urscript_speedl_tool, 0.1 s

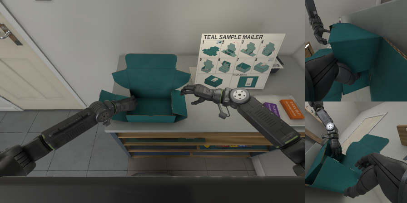R 165 523 352, -51 83 23, -75 -56 34, 63, tips 12 2 105, 18 77 105, 4 77 105, -10 78 103, -23 77 91. L -114 609 382, 4 65 76, -100 1 5, 0, tips 14 -38 102, 18 -48 105, 4 -47 104, -10 -45 103, -23 -46 92. Base. Head 0 57. Camera 646, 0 84 54, 100 0 0

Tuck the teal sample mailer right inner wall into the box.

speedl(in_tool([0.027, -0.065, 0.148, -0.63, -0.11, 0.03]), a=5) # right
rq_move(56) # right
set_thumb([0.000, 0.000, 0.000]) # right
set_index([0.000, 0.000, 0.000]) # right
set_middle([0.000, 0.000, 0.000]) # right
set_ring([0.000, 0.000, 0.000]) # right
set_little([0.000, 0.000, 0.000]) # right
speedl(in_tool([0.000, 0.000, 0.000, 0.00, 0.00, 0.00]), a=5) # left
rq_move(255) # left
set_thumb([0.000, 0.000, 0.000]) # left
set_index([0.000, 0.000, 0.000]) # left
set_middle([0.000, 0.000, 0.000]) # left
set_ring([0.000, 0.000, 0.000]) # left
set_little([0.000, 0.000, 0.000]) # left
set_base([0.000, 0.000, 0.00])
set_head([0.00, 0.00])
